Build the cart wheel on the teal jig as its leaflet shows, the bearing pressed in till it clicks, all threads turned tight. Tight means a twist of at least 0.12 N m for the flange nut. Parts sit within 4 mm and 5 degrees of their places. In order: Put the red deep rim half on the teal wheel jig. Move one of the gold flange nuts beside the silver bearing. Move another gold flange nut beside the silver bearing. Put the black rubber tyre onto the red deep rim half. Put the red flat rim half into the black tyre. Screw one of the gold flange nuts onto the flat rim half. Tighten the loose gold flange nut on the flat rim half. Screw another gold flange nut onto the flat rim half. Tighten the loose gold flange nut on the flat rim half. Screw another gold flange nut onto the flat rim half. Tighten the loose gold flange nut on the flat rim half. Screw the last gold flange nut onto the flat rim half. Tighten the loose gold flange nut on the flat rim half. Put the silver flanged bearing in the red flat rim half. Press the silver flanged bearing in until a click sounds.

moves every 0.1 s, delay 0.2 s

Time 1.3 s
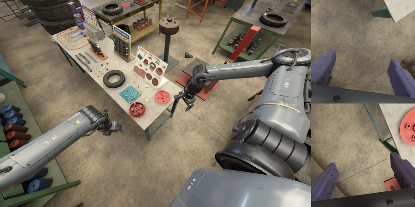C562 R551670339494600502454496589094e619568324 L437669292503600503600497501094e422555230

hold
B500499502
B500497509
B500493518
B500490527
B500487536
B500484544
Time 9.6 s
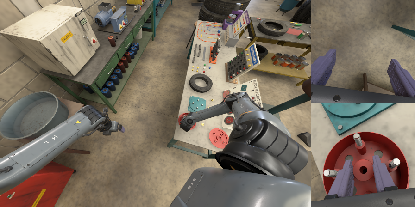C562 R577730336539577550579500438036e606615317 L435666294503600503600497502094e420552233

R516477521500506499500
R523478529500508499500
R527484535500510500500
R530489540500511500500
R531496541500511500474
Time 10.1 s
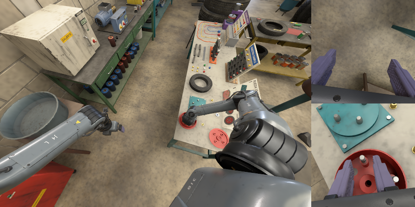C562 R585719346544577546572500431032e613608317 L435666294503600503600497502094e420552232

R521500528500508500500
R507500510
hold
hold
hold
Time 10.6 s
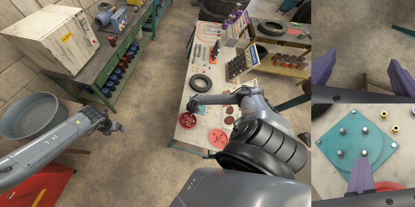C562 R596718360550577540562500422000e613606318 L435666294503600503600497502094e420552232

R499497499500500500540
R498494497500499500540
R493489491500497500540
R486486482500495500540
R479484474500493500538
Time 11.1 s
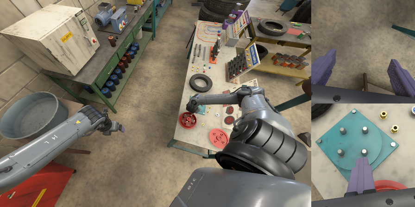C562 R595716359550577540563500423000e614604319 L435666294503600503600497502094e420552233

R475485468500491500500
R474486467500490500500
R476487469500491499500
R483491477501494499500
R489495486501496500500
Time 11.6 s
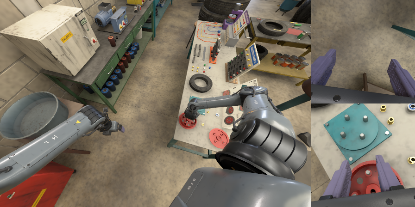C562 R583707344542577548575500433046e615606316 L435666294503600503600497502094e420552233

R495498494
hold
R500500500
hold
hold
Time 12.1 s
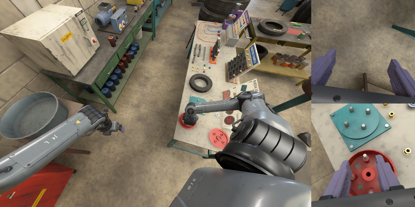C562 R578705339540576550578500437046e615609314 L435666294503600503600497502094e420552233

R500505500
R500511499
R499519499
R500526498
R500528499499500500500
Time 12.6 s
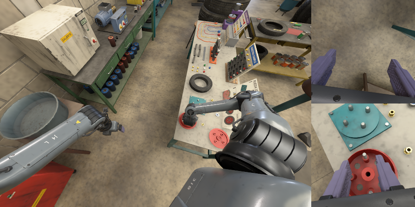C562 R578710338540576550578500437046e613609316 L435666294503600503600497502094e420552233

R500528499
R499527499
R499524499
R500520500
R500515500
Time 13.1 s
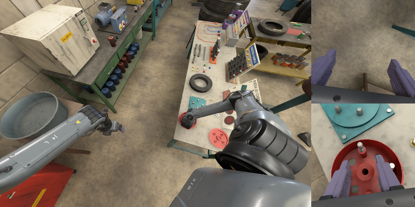C562 R578725338541577550578499437046e607613318 L435666294503600503600497502094e420552233

R500510500
R500505500
R500502500
hold
hold
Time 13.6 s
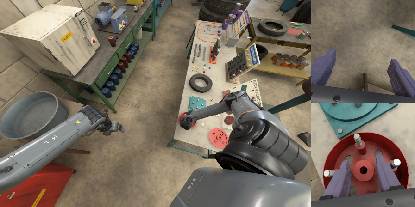C562 R578730338541577550578500437046e605615318 L435666294503600503600497502094e420552233

hold
R500500500500500500460
R500500500500500500460
R500500500500500500460
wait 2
R500500500500500500464
R500499500
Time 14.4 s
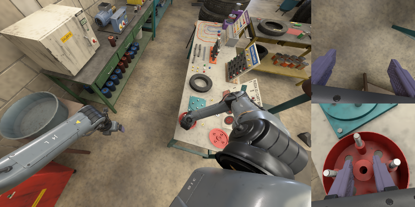C562 R578730338540577550578500437036e605615318 L435666294503600503600497502094e420552233

R500496500
R501492502
R506485508501502500500
R511479515501504500500
R518477524500507500500
R524478532500509499500
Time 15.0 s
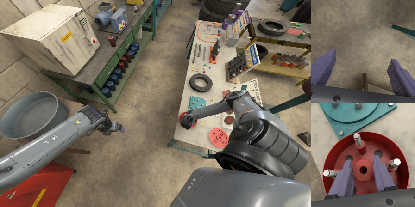C562 R580726340541577549577500436036e608611318 L435666294503600503600497502094e420552233

R528483537500510499500
R529490539500510500500
R531497540501511500500
R531502541501511500500
R530503540500511500500
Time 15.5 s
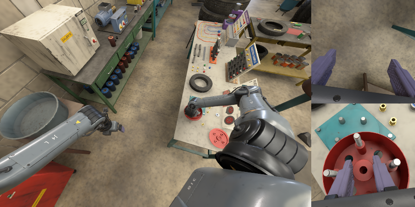C562 R594718359549577541564500423036e611604320 L435666294503600503600497502094e420552233

R528503538500510500500
R520502528501507500500
R513500517501505500500
R506500507
hold
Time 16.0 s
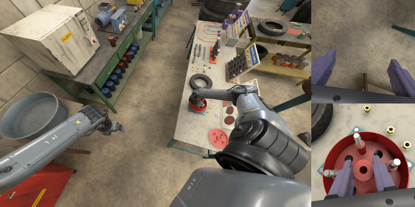C562 R609720377556577532549500413036e607607322 L435666294503600503600497502094e420552233

hold
R500499501
R500499502
R499502501
R499505501
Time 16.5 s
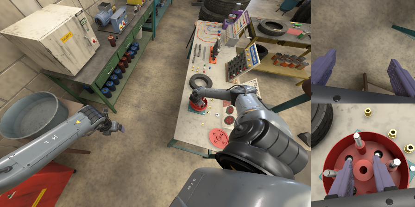C562 R610720378556577531548500412036e607607322 L435666294503600503600497502094e420552233

R500507501
R500508501
R500508500
R500507500
R500505500
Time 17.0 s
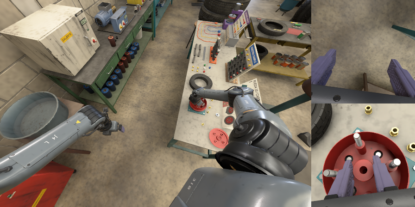C562 R609724379556577531548500412036e605611321 L435666294503600503600497502094e420552233

R500503500
hold
hold
R500501500500500500510
hold
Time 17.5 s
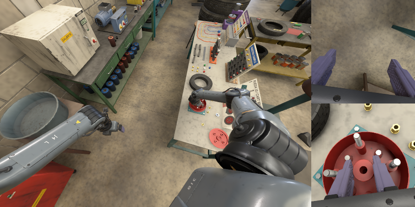C562 R609726379556577531548500412036e603612321 L435666294503600503600497502094e420552233

R500501500
hold
hold
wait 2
R500496500
R500491500
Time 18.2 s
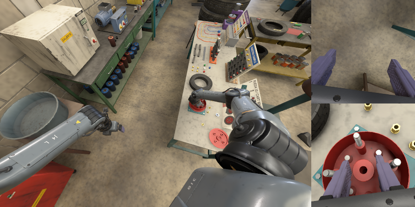C562 R609726379556577531548500412046e603612321 L435666294503600503600497502094e420552233

R500483500
R501477500500499500500
R502474499500498500500
R505473496500496500500
R512476491500489501500
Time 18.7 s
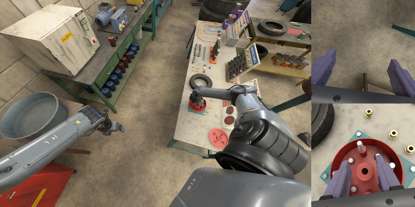C562 R610716379556577532549500413046e609605322 L435666294503600503600497502094e420552233

R519481485500482501500
R525491479500477501500
R526501475501475500500
R526511475502474499500
R526520476504475498500
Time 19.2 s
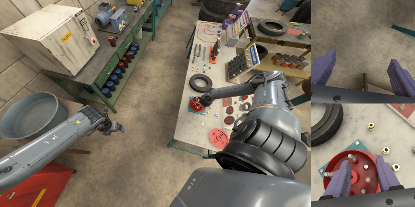C562 R620709370541577549576501435046e620582323 L435666294503600503600497502094e420552232

R523524480505479497500
R518525484504484497500
R511521491503489498500
R506514495503493499500
R503507498
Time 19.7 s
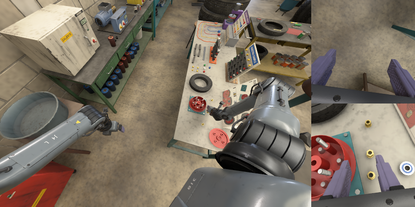C562 R631721360525572565593500464046e623592316 L435666294503600503600497502094e420552233

hold
hold
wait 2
L500501500
R499499500e499499504 L500504500e500504500
Re499498506 L500507500e500507500
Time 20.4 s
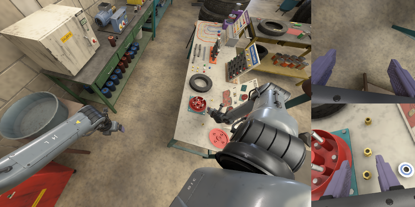C562 R631722359523571567594500467046e623595314 L435666294503600503600497502094e420552233

Re500499505 L500509500e500509500
Re501499504 L500510500e500511500
Re501499505 L500513500e500514500
Re501499506 L500516500e500516500
Re501499506 L500518500e500517500
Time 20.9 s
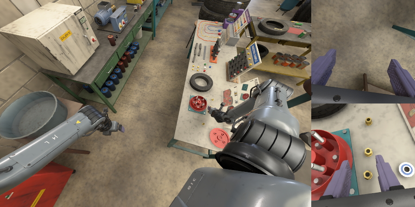C562 R629721359523571567595500468046e622593317 L434669292503600503600497503094e420556230

Re500499506 L500518500e500519500
Re499499506 L500519500e500520500
Re499499506 L500521500e500520500
Re498500506 L500522500e500521500
Re498500506 L500521500e500521500
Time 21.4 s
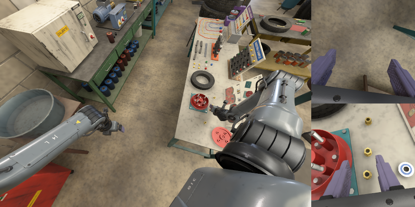C562 R633713355523571567594500467046e625586316 L437672289503600503600497502094e422559228

Re497500505 L500520500e500521500
R501500500e496500505 L500520500e500520500
Re496500504 L500519500e500519500
Re496500504 L500517500e500518500
Re496500503 L500515500e500516499
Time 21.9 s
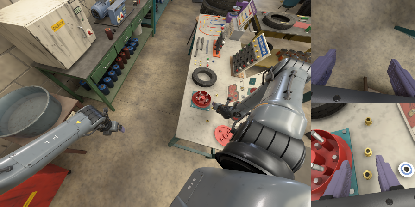C561 R631699355524571567594500466046e621572319 L434670291503600503600497501094e419557230

Re497501502 L500514500e500514500
R500501500e497501502 L500512500e500511500
L500509500e500508500
L500506500e500507500
L500503500
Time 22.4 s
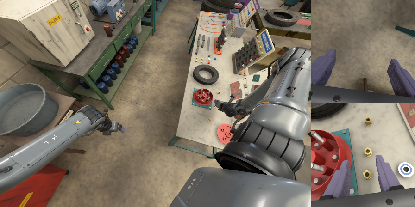C562 R632691358522571567595500468046e621564323 L437669289503600503600497504094e423555228

hold
hold
hold
R500506500500499499484
R500512500500498499500
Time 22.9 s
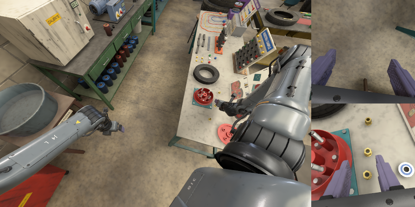C562 R632688357523571567594500467046e621561322 L437668290503600503600497502094e421554229

R499520499499497500500
R500524499500496500500
R500522499500497500500
R500518499
R500511501
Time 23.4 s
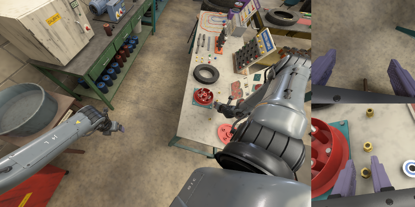C562 R632699356520571568596499472030e623572320 L437668290503600503600497502094e421554229

R500505501
R500502500
hold
hold
hold
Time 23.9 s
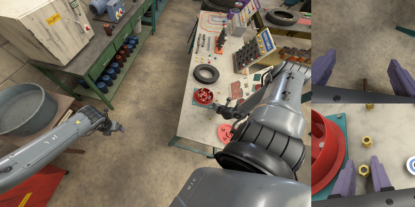C562 R632702357520571568596499472030e624575319 L437668290503600503600497502094e421554229

R500500500500500500470
hold
hold
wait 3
R500498500
R500495500
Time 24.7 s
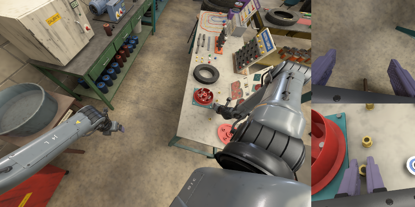C562 R632702357520571568596499472016e624575319 L437668290503600503600497502094e421554229

R503491495
R507488487
R510490482
R511498479
R509507483
